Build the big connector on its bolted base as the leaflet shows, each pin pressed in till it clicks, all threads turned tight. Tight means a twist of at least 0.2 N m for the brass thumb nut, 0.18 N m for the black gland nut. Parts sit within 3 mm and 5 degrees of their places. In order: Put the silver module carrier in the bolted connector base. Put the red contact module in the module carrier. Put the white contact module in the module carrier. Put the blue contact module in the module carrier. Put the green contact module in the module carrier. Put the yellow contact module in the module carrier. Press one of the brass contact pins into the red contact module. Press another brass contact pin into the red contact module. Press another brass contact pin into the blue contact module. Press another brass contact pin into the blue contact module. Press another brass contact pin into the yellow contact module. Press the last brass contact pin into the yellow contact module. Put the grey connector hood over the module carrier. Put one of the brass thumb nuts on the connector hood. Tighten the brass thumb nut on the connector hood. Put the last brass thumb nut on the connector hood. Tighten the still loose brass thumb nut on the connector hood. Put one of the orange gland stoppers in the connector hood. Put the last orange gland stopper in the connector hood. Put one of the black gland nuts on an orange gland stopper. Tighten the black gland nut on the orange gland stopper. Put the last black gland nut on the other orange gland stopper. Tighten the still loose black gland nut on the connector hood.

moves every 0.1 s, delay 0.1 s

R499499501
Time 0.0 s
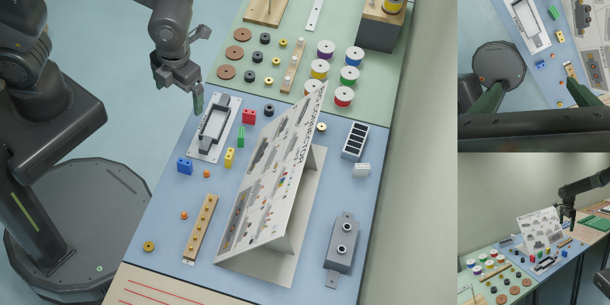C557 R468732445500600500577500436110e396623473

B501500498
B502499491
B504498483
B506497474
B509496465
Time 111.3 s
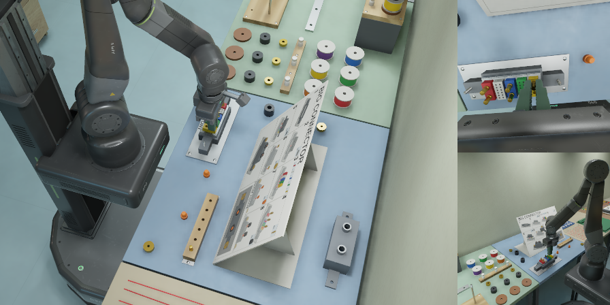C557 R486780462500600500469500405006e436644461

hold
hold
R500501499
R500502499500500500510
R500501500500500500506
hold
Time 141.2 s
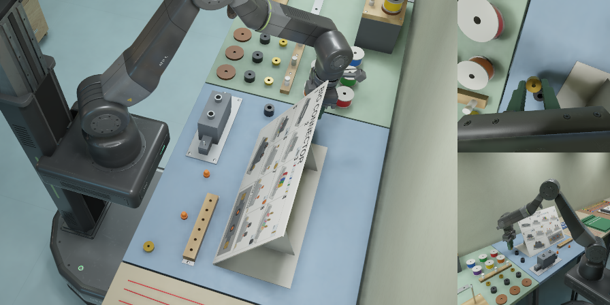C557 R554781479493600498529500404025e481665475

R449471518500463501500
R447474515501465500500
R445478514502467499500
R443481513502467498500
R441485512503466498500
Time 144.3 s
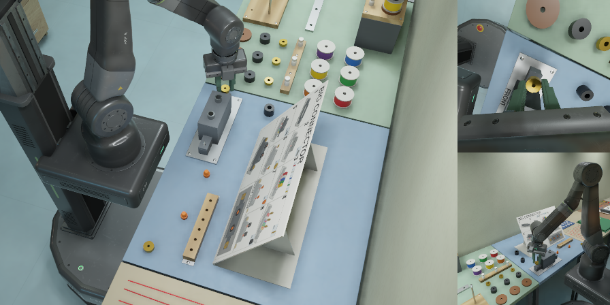C557 R494780494500600500598500521025e443647474

R499505499
R500506499
R500505499
R499503499
R500501500
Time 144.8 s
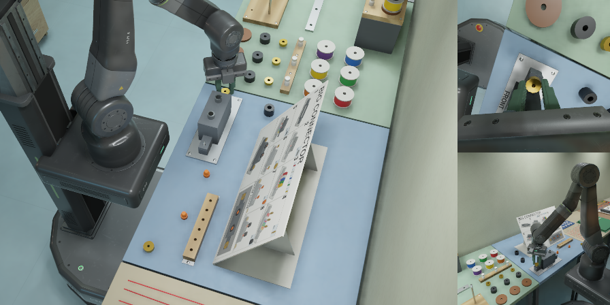C557 R494783493500600500598500521024e445648476

hold
hold
R500501500497521500500
R500501500494543500500
R500501500495552500500
R500501500498553498500
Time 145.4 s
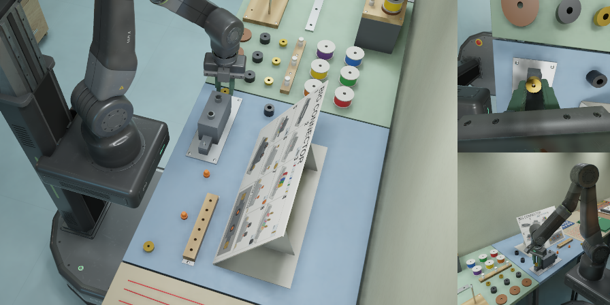C557 R494783493498600494596500472024e446649477

R500501500499554497500
R501501500499554497500
R501501499499554496500
R501501499499554496500
R501501499498554496500
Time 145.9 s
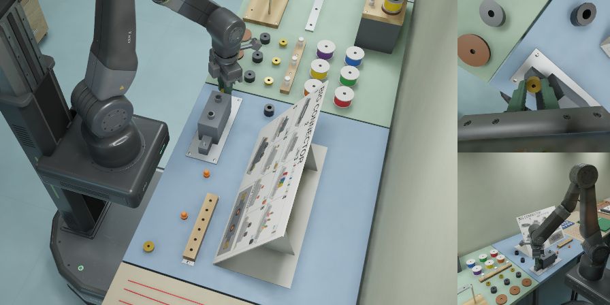C557 R494783494497600495529496404024e446649477

R501501499498554496500
R501501499498553496500
R501501499498553496500
R501500498498554497500
R501500498498554497500
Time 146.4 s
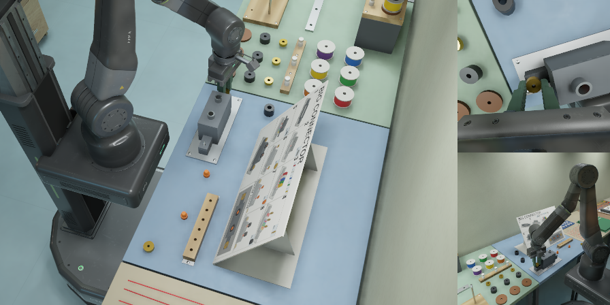C557 R494783494498600495436495424024e446649477

R501500498498554497500
R501500498498554496500
R500500498498554496500
R500500498498553497500
R500501498499553497500
